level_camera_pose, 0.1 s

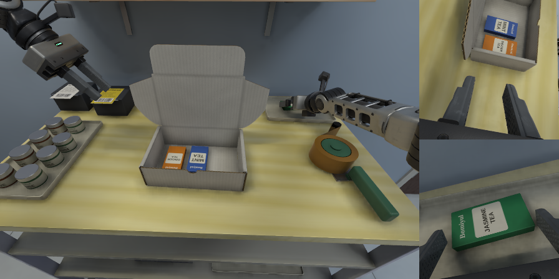R 344 380 640, 0 56 83, 100 2 -2, 110. L -260 203 408, 61 79 -6, -7 -1 -100, 36. Base. Head 0 41. Camera 408, 0 66 75, 100 0 0
R586595410500556583600502498110 L435551352561579494493499400036 B500500500 E500500

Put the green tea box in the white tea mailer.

R586597410500556583600502498110
